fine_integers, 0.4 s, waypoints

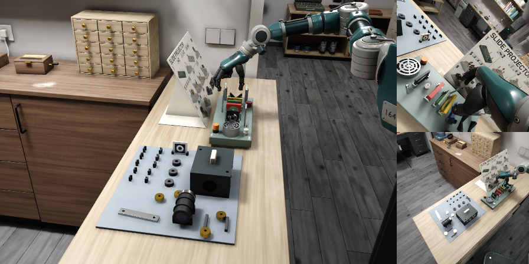R 260 -615 150, 1 1 -100, 96 -28 0, 66, tips 15 4 125, 23 87 125, 6 84 125, -10 40 66, -21 39 60. Base. Camera 865 575 695, -33 -81 -49, -93 36 2
25969,-61505,15022,-25065,-18889,-141,6634,1520,404,12512,2317,8715,12515,642,8361,12507,-958,4028,6609,-2105,3882,5970,0,0,0

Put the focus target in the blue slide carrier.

34258,-55942,14363,-20584,-23773,-172,3741,1522,1730,12443,2341,6824,12537,641,6449,12511,-961,4034,6610,-2083,3875,5973,8,8,4
